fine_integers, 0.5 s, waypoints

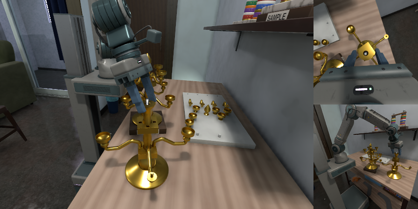R 375 -522 257, 39 -11 -92, -28 -96 0, 57. Base. Camera 439 -885 439, -9 89 -45, 99 12 3
37483,-52232,25742,29880,-4337,6282,5725,0,0,0

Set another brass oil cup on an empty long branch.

37292,-52096,26652,29877,-4340,6280,5835,0,-2,1
